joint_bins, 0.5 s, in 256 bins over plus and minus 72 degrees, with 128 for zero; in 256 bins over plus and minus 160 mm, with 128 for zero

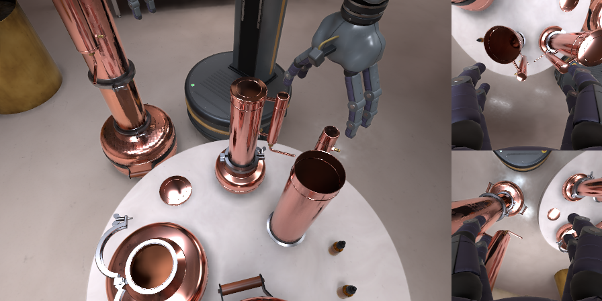R joints 85 30 -82 115 88 -97 -6, 534 24 572, 0 0 -100, 0 100 0, 151, tips 22 -87 176, 22 87 176, -22 87 176, -22 -87 176. L joints -38 71 44 114 78 -102 89, 452 596 530, -3 1 -100, -21 -98 0, 151, tips 22 88 176, 22 -88 176, -22 -88 176, -22 88 176. Torso joints 530. Camera 891 714 921, -42 -38 -82, -68 74 1

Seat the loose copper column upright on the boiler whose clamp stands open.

128 128 128 128 128 128 128 255 128 128 128 128 128 128 128 128 128 128 128 128 149 131 102 125 122 128 112 255 128 128 128 128 128 128 128 128 128 128 128 128 128
